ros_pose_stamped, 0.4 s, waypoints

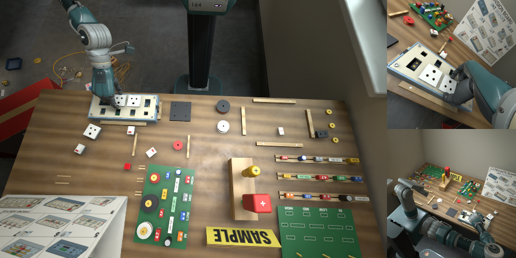R 404 -307 55, 2 0 -100, 100 1 2, 28, tips 15 17 124, 15 76 125, 7 44 69, -10 40 61, -20 39 55. Base. Camera 719 0 667, -33 -1 -95, -6 100 1
pose: {position: {x: 0.4044, y: -0.3074, z: 0.0554}, orientation: {x: 0.704, y: 0.710, z: 0.005, w: 0.007}}
gripper: {position: 0.0276}
thumb: {thumb_x: 0.0153, thumb_y: 0.0174, thumb_z: 0.1242}
index: {index_x: 0.0150, index_y: 0.0760, index_z: 0.1253}
middle: {middle_x: 0.0066, middle_y: 0.0439, middle_z: 0.0690}
ring: {ring_x: -0.0096, ring_y: 0.0404, ring_z: 0.0608}
little: {little_x: -0.0203, little_y: 0.0388, little_z: 0.0549}
base: {forward: 0.0000, left: 0.0000, turn_left: 0.000}

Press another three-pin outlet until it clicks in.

pose: {position: {x: 0.4043, y: -0.3081, z: 0.0588}, orientation: {x: 0.703, y: 0.711, z: 0.005, w: 0.007}}
gripper: {position: 0.0109}
thumb: {thumb_x: 0.0160, thumb_y: 0.0290, thumb_z: 0.1224}
index: {index_x: 0.0162, index_y: 0.0642, index_z: 0.1234}
middle: {middle_x: 0.0066, middle_y: 0.0440, middle_z: 0.0645}
ring: {ring_x: -0.0096, ring_y: 0.0408, ring_z: 0.0573}
little: {little_x: -0.0204, little_y: 0.0399, little_z: 0.0522}
